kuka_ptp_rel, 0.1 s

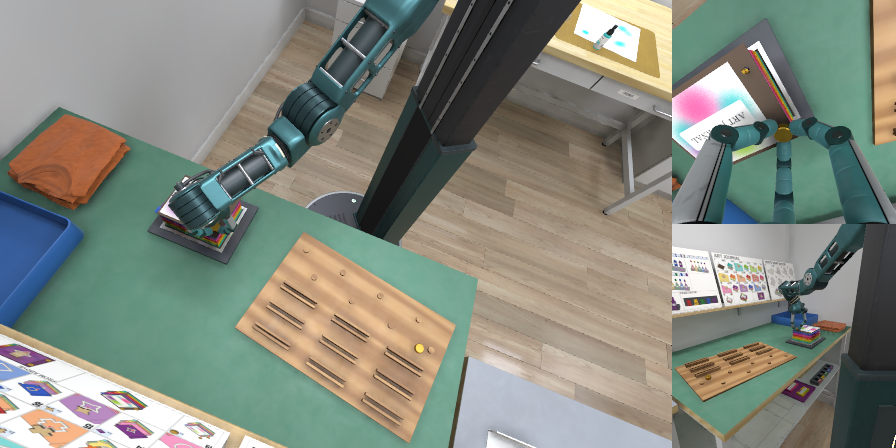R joints -29 42 44 -35 -108 -61, 525 180 99, 0 0 -100, 7 100 0, 17, tips 0 -18 151, 14 8 152, -14 8 151. Torso joints 836. Base. Camera 450 560 863, -25 -39 -89, -96 25 15

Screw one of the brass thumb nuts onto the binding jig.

PTP_REL {A1 -0.04, A2 0.01, A3 -0.24, A4 -0.12, A5 0.34, A6 -0.26}
GRIP(1.7)
SET_thumb({thumb_x 0.0, thumb_y -1.4, thumb_z 0.2})
SET_index({index_x 2.2, index_y 1.1, index_z 1.2})
SET_middle({middle_x -1.5, middle_y 1.3, middle_z 1.4})
